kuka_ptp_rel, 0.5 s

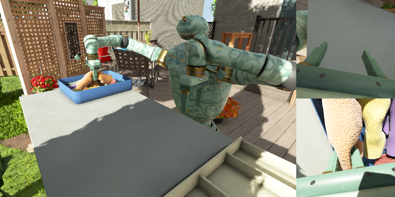R joints 142 51 -120 83 -113 113 -12, 593 -392 932, 0 -11 -99, 0 -99 11, 21. L joints 129 58 -88 115 155 -129 19, 479 267 956, 0 1 -100, 100 6 0, 80. Torso joints 149. Base. Camera 975 620 1232, -58 -72 -39, -78 62 1

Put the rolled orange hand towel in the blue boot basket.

R: PTP_REL {A1 -5.03, A2 1.99, A3 1.12, A4 2.48, A5 -0.47, A6 -5.45, A7 4.14}
R: GRIP(19.2)
